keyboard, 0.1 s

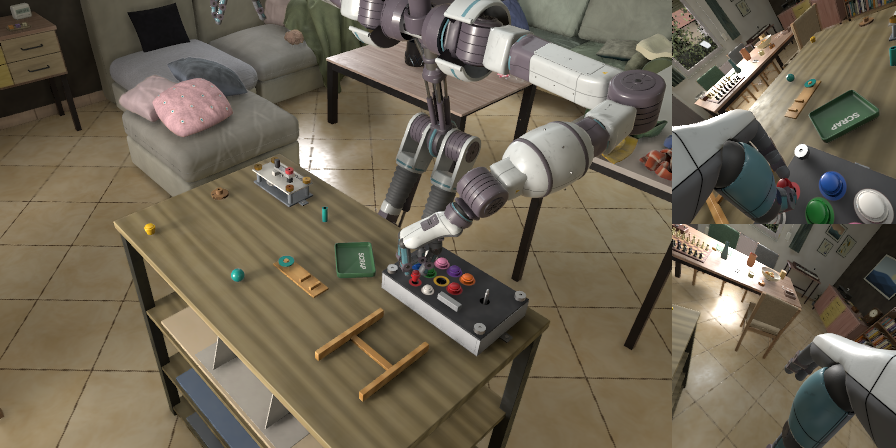R -308 550 1866, 1 100 0, -97 1 -25, 119, tips 21 -14 152, 30 130 154, 6 130 155. L 191 873 997, -1 100 0, 99 1 14, 5, tips 22 -40 153, 24 -75 155, 9 -56 78. Base. Camera 1862, 0 60 80, 100 0 0

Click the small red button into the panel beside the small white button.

L> x5
